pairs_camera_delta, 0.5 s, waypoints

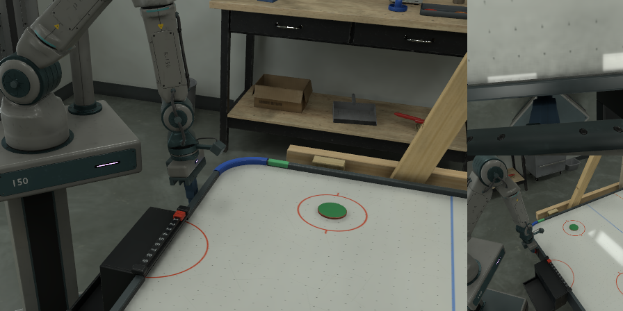R -92 110 1404, 14 91 40, -30 42 -86, 0. Camera 1595, 2 -89 -45

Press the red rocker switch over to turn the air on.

position x=-25 y=-27 z=-4 rotation rx=-0.1 ry=+0.1 rz=-0.1 grip=+25
